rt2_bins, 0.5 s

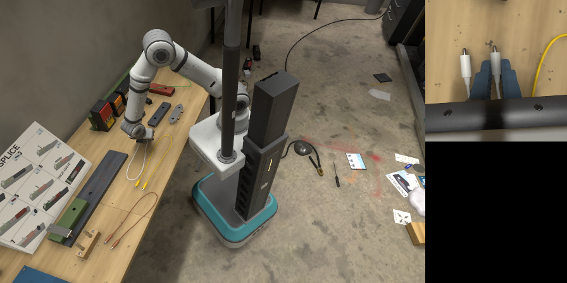R 297 363 16, 34 -30 -89, -66 -75 0, 12. Base. Camera -565 578 985, 51 -37 -77, -60 -80 -2

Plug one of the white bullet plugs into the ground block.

0 129 129 152 128 128 128 255 128 128 128
